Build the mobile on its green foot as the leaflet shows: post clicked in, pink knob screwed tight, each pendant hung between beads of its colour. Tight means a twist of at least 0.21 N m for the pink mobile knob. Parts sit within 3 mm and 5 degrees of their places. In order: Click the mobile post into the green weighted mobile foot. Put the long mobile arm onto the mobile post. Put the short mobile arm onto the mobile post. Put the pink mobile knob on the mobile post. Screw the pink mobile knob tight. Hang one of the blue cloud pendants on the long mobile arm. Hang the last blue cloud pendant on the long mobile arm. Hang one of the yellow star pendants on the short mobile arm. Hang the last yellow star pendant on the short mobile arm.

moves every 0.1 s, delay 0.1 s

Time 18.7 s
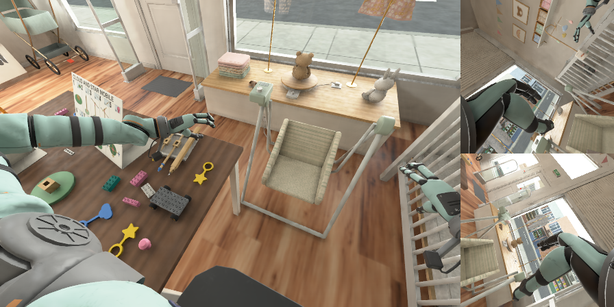C550 R601603303527577557481446582080t513490603i518589604m503590605e607603190 L472604361556576534423562488038t513484604i518435605m503433605e387547302 E526543

L471533526512509518500t501490499i500508499m500504500
L472533527513509519500t500499500i500501500m500502500
L471533527513509519500t500493499i500505499m500504499
L471533526513509519500t499504500i500497500m500499500
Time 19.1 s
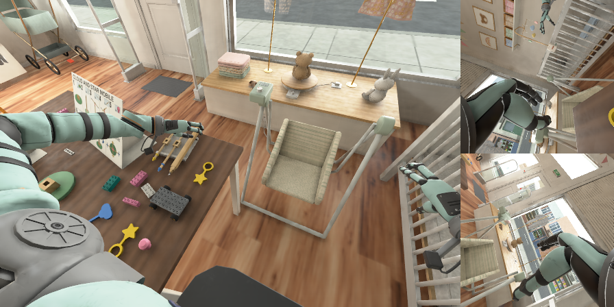C550 R601603303528577557481446582080t513490603i518589604m503590605e607604190 L458620374540581543409539511030t513481604i518440605m503437605e392553308 E526543

L473533525513509519500m500499500
L475532524512508518500
L480528520510506515500
L485524514508505511500
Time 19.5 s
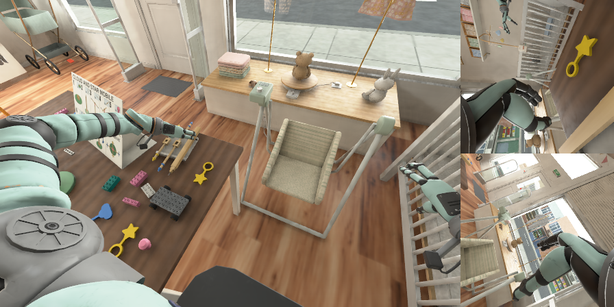C550 R601603302528577557481446582080t513490603i518589604m503590605e607603190 L446635386525581553405511528034t512483604i518438605m503437605e399561313 E526543

L491517507505503507500
L496510502503501504500
L499503500
hold
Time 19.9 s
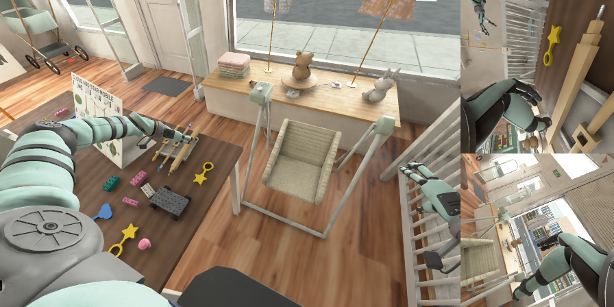C550 R601603302527577557481446582080t513490603i518589604m503590605e607603189 L442642389520580557405500533034t512484604i518437605m503437605e402565315 E526543

L501498499
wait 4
L500498499
hold
hold
L499503500
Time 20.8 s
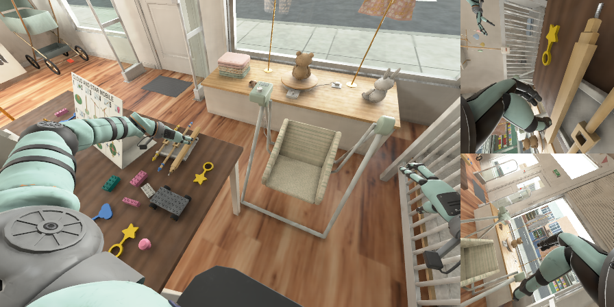C550 R601603302527577557481446582080t513490603i518589604m503590605e607604190 L442642389519580557405500532034t512484604i518437605m503437605e402565315 E526543

L498509500
L498513500499500500500
L498515500
L499514500
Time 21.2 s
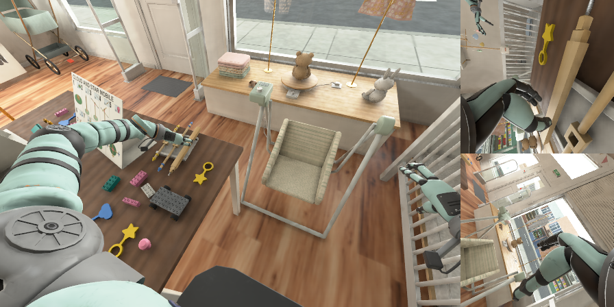C550 R601603302527577557481446582080t513490603i518589604m503590605e607604190 L441647390520580556405500532034t512484604i518437605m503437605e405571316 E526543

L500511499
L500507498
L500504498
L500501499
